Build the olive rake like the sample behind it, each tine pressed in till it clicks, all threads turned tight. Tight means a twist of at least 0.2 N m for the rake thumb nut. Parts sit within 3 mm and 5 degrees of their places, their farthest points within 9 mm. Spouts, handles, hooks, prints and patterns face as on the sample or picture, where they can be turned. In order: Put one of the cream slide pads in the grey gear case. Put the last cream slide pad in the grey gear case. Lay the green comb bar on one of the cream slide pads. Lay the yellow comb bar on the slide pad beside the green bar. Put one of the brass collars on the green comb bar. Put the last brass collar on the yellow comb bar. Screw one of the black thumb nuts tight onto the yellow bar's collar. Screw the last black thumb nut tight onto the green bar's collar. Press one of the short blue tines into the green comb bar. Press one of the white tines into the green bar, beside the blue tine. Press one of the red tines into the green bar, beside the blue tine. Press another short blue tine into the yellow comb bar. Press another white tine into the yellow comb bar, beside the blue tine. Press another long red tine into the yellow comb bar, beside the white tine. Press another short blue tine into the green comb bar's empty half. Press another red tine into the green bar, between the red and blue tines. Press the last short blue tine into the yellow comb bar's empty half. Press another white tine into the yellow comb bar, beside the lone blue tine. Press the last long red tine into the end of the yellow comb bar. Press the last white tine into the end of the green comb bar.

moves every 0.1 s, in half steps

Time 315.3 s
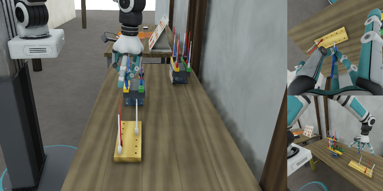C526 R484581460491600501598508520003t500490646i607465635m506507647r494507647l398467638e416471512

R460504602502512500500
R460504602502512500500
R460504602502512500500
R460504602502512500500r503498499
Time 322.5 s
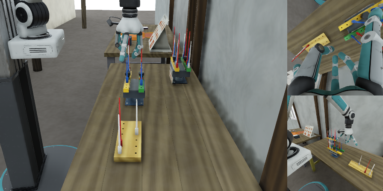C526 R487572491500600500599500512018t500483646i608465634m510514647r490514647l388464630e407460529

R516536400498484500500
R516536398500484498500m500499500
R516536400500484498500
R516540402498484498500
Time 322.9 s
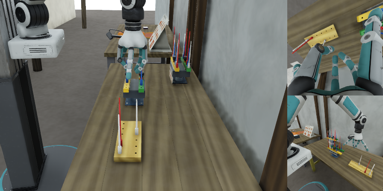C526 R491581469500600501597500524018t500483646i608465634m510514647r490514647l388464630e416469516

R515546406498484498500
R512556420498486500500
R510566441498490500500
R505580467498494498500
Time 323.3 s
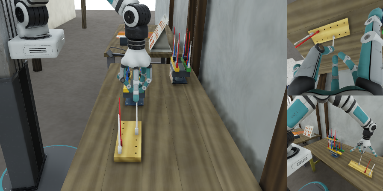C526 R494591453499600501594501534018t500483646i608465634m510513647r490514647l388464630e424481505

R501594490
R498600502
R498596504
R498576502
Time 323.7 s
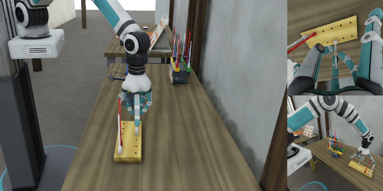C526 R495612450500600500593500536018t500483646i608465634m510513647r490514647l388464630e430492500

R498550502
R496524502
hold
hold
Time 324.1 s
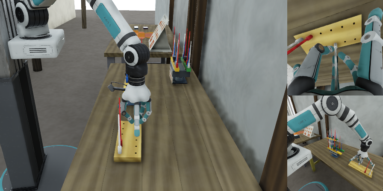C526 R495622450500600500594500535018t500483646i608465634m510513647r490514647l388464630e432496498

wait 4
R498496502
hold
hold
R498498502
hold
R498500502t500503501i505498495m497497500r502496500
R498506502t500504501m496496500r503495500
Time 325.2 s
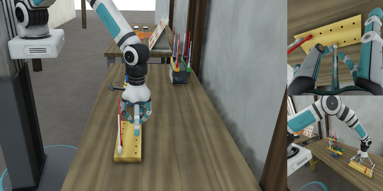C526 R495622450500600500594500535017t500484647i608465633m510513647r490513647l388464630e432495499

R498508502t500505500m496496499r504495499
Rt500506499m496495499r504495499
Rt500506500m497495500r504495500
Rt500505500m497496500r504495501
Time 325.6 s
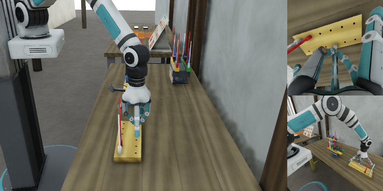C526 R495623450500600500594500535004t500491647i610464632m506508647r494508648l388464630e432496498

Rm500500499r501499500
Rt500503497i502499498m497497497r503496496l501500501
Ri500500499l505501504
R498498502i499500501l506502505
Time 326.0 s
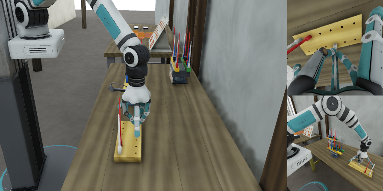C526 R495623450500600500594500535002t500491647i609465633m506508647r494507647l389464631e432496498

R498492502i499501501l506502505
R498480500r503497498l506502504
R498464500i499500500l505501504
R495444511
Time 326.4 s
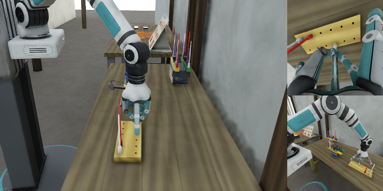C526 R495620450500600500594500535002t500491646i607465634m506507647r494507647l396466637e431494499

R493426529i497501502
R489422553i495502503m498498499
R483430576
R479442591
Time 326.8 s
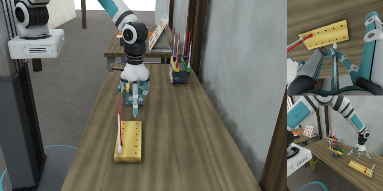C526 R493606458500600500594500535002t500491646i603467637m506507647r494507647l398466638e425480508

R478452599
R478458601
R476464603
R476468603
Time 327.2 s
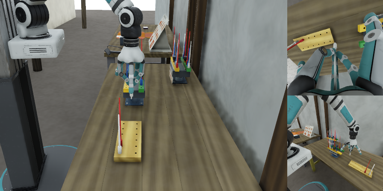C526 R488595483500600499594500535002t500491646i601467638m506507647r494507647l398466638e418468520

R476468605
R476470603
R478474601
R481482588
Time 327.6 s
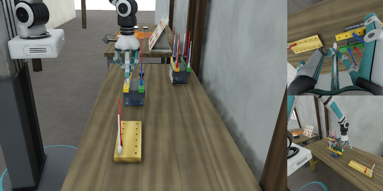C526 R483589506500600499594500535002t500491646i601467638m506507647r494507647l398466638e410461532

R485492568
R490508541
R496526517
R496530502
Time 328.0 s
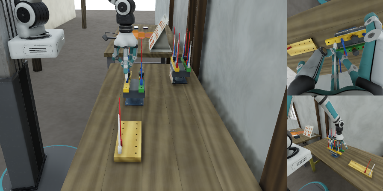C526 R481590516500600499594500535002t500491646i601467638m506507647r494507647l398466638e408459536

hold
hold
hold
hold
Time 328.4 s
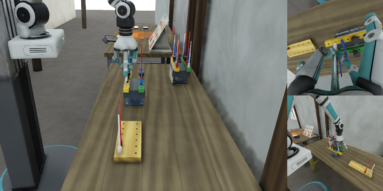C526 R481593516500600500594500535002t500491646i601467638m506507647r494507647l398466638e409460535

R500500500
R500500498
hold
hold
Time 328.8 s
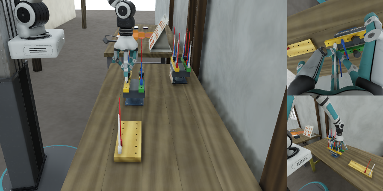C526 R481593516500600500594500535002t500491646i601467638m506507647r494507647l398466638e410460535

hold
R498502500
R498506500
R498508500
R500510498
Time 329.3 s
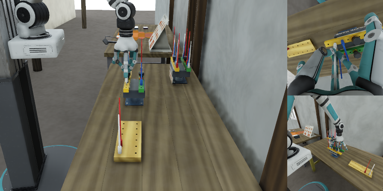C526 R481594516500600500594500535002t500491646i601467638m506507647r494507647l398466638e411461535

R500512498
R498512498
Rt500503499m498497498r504497498
hold
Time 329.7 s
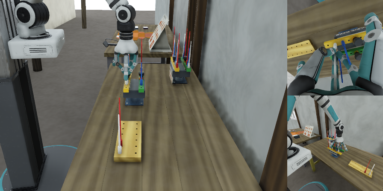C526 R481597516500600500594500535002t500491646i601467638m506507647r494507647l398466638e412462534

R498498500
hold
R498502500
R496510498i501500500m497498498r503497497
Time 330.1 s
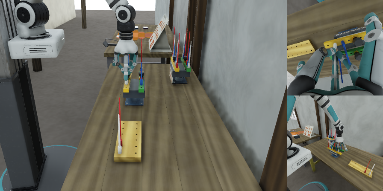C526 R481597516500600500594500535002t500491647i601467638m506507647r495507647l398466638e412462534

R496520498r502498498l499500499
R496522498t500502499i502499499
R496524498m498498499
R498526500l498500499
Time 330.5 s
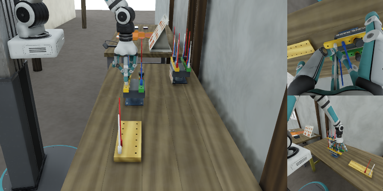C526 R481599516501600500594499535002t500491647i603467637m506507647r495507647l397466637e414462534

R498522500i501499499
R498512498l499500499
R498500498i501500499
R498488498i501500499
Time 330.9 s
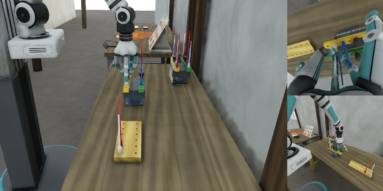C526 R481599516501600500594500535002t500491647i604466636m506507647r495507647l396466637e413462534

R498480498l499499499
R498482498
hold
hold
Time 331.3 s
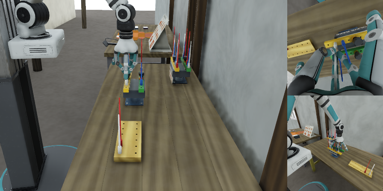C526 R481596515500600500594500535003t500490647i605466635m506508647r495507647l395466636e412461534

R498496500
Rt500502499r501498499
R498494500t500501500m499499500r500499500
R498490500t500499500m500501500r500501500
R498478500m501501500r500501500
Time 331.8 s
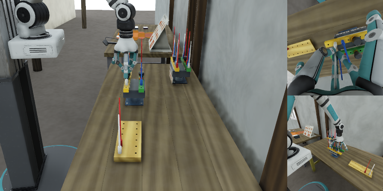C526 R481595516500600500594500535004t500490647i605466635m507508648r494508647l395466636e411461535

R498460498t500499500
R498432498t500498500m501501500r499501500
R498410500t500497500i502499498m502503500r498503500l498499498
R498396498t500494499i505498497m503505499r496505499l495499496
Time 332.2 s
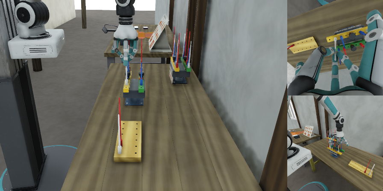C526 R481579516500600500594500535009t500487647i606465635m508510648r493509647l394465635e403457537

R497394494i505498496l494498495
R498400482i505499496r497504500l495499496
R499412466l496499497
R498438442
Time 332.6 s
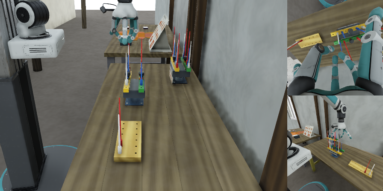C526 R481558510500600500594500535018t500483646i609465633m510514647r490514647l388464629e393453539

R498466422
R499498406
R500520400
R500534398
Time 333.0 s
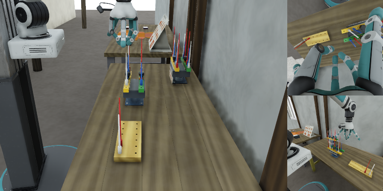C526 R481559490500600500594500535018t500483646i609465633m510514647r490514647l387463629e397455533

R498538400
R496540402
R496538402
R498538400
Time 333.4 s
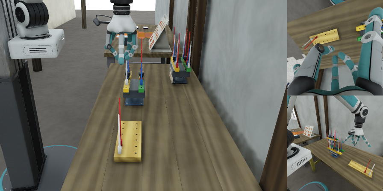C526 R481567468500600501594500535018t500483646i609465633m510514647r490514647l387463629e405461522

R498538402
R496540402
R496540402
R497540404
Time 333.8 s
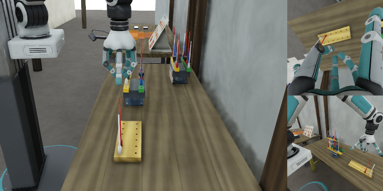C526 R481577445500600501594500535018t500483646i609465633m510514647r490514647l387463629e412470509

R497540408
R499540426
R499544448
R497560474
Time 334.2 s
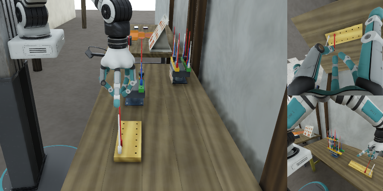C526 R481587430500600500594500535018t500483646i609465633m510514647r490514647l387463629e417480498

R497578494
R498590502
R498590502
R498574502
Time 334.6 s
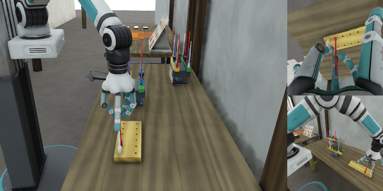C526 R481605430500600500594500535018t500483646i609465633m510514647r490514647l387463629e421489493

R498550502
R498522502
hold
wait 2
R496498502
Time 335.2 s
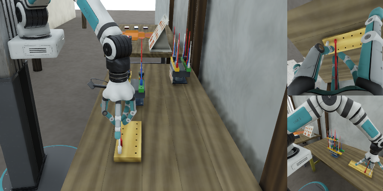C526 R481612430500600500594500535018t500483646i609465633m510514647r490514647l387463629e422492491

R498502502t500503500m498497500r502497500
R498506502t500505500m497496500r503496500
R498506502m497496500r503496500
Rt500505500m496495499r503495499
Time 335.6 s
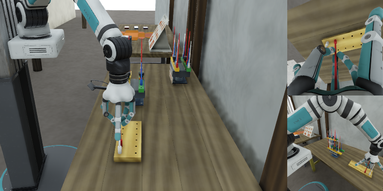C526 R481613430500600500594500535009t500487646i609465633m508510647r492511647l387463629e423493491

Rt500505500m496495499r503495499
Rt500505500m496496500r503496500
Rt500505500m499500500r504496501
Rt500501500m498498499
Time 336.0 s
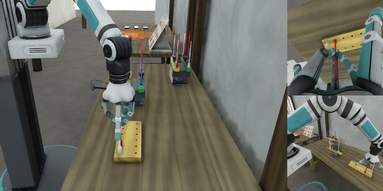C526 R481613430500600500594500535002t500492647i609465633m506508648r494507649l387463629e423493491

Rt500503498i502499498m497496497r502497497l502500501
R496498502t500503497i500500499l504501503
R496494502i499500501l504501504
R498482502l506502505
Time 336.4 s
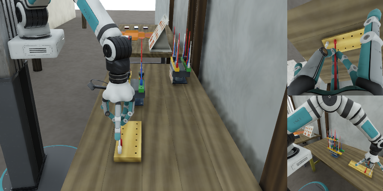C526 R481613430500600500594500535002t500492646i607465635m506507647r494507647l391464632e423492491

R498466502
R499444506500504500500i500500499r503498498
R498422516500510500500i499500500m498497498l504501503
R499410534500512500500
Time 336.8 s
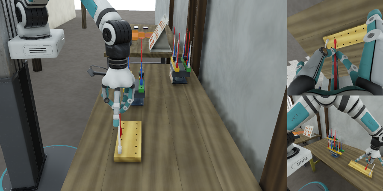C526 R481599433500600500595500531002t500492646i606465635m506507647r494507647l397466637e420486495

R499414554500514500500i496501503
R499424570500516500500
R498434583500516500500
R497444591502516500500
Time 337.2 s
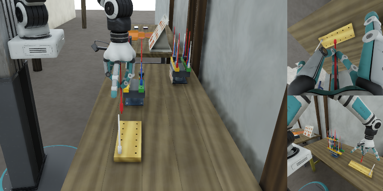C526 R481583449500600499598500519002t500492646i602467638m506507647r494507647l398466638e414473506

R497452593502516502500
R497458595500516502500
R500462599500516500500
R498466601502516500500
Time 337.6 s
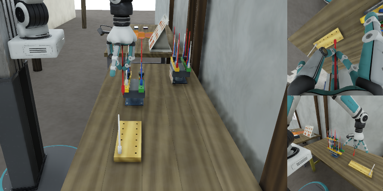C526 R481575470500600499600500507002t500492646i602467638m506507647r494507647l398466638e408463519

R498470601502516500500
R498474601502516500500
R498478603502516500500
R498490601502516500500
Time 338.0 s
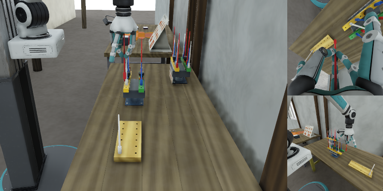C526 R481570493500600500600500494002t500492646i602467638m506507647r494507647l398466638e402457530

R499504595500514500500
R499522576500512500500
R499542552502512500500
R499552528502510500500
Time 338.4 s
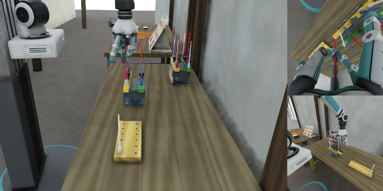C526 R481576508500600499599500484002t500492646i602467638m506507647r494507647l398466638e401456535

R497550508
R498534500
hold
hold
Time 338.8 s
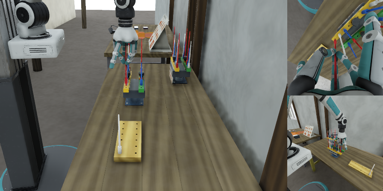C526 R481583508500600500599500484002t500492646i602467638m506507647r494507647l398466638e405458534

hold
hold
R498504500
R498508500
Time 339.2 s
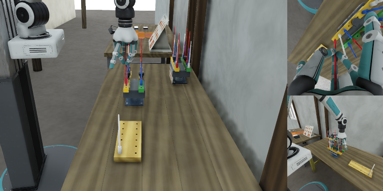C526 R481583508500600500599500484002t500492646i602467638m506507647r494507647l398466638e405458534

R498510500
R498510498
R498512498
R498512500
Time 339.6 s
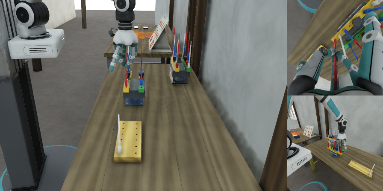C526 R481586508500600500599500484002t500492646i602467638m506507647r494507647l398466638e406459534

R498506500
hold
hold
R496510498
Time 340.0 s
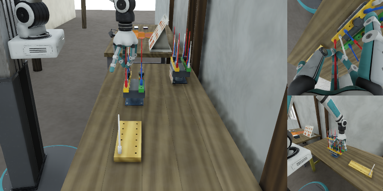C526 R481587508500600500599500484002t500492646i602467638m506507647r494507647l398466638e407459533

R496522498t500502499m498498499r502498498l499500499
R498522498i501500499
R498524500l498500499
R498526500i502500499r502499499l498500499
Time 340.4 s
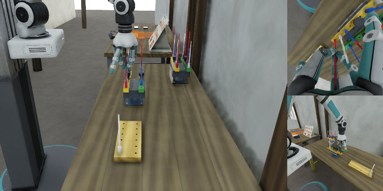C526 R481588508501600500599499484002t500491646i603467637m506507647r494506646l396466637e408459533

R498522500
R498512500i501499499l499500499
R498500500
R498488500i501500499m498498498
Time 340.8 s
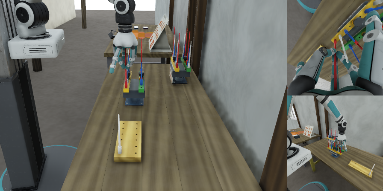C526 R481588508500600500599500484002t500491647i604466636m506507647r494507646l396466636e408459533

R500480500i501500499r502499499
R500480500
hold
hold
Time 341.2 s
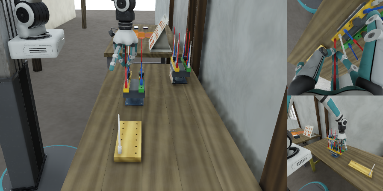C526 R481585508500600500599500484002t500490647i605466635m506507647r495507646l395466636e406459534

hold
Rt500502499m499499500r500499500
R498492500t500501500m500501500r500501500
R498478500t500499500
R498460500m501501500r500501500
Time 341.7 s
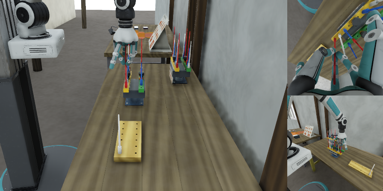C526 R481582508500600500599500484004t500489648i605466635m506508647r494508647l395466636e405458534

R498434498t500499499m501501500r499501500
R498412498t500498500m501501500r499501500
R498402500t500495500m503504500r497504500
R498406498t500494500i504499497m503505500r497505500l496499497
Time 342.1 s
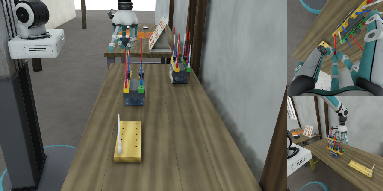C526 R481563508500600500599500484010t500486647i605466635m508510647r492510647l395466636e396455537

R499428490i506498495r497504500l494498495
R498454476i506498495l494498495
R498488456500494500500i504498496l496498496
R498514436500486500500i503499498l497499497
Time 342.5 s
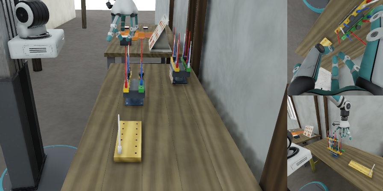C526 R481556501500600500599500487018t500483647i611464630m510513647r490514647l389464631e393454537

R498532418500480500500m500501500
R499540408500478500500
R499544406500478500500
R499542406500478500500
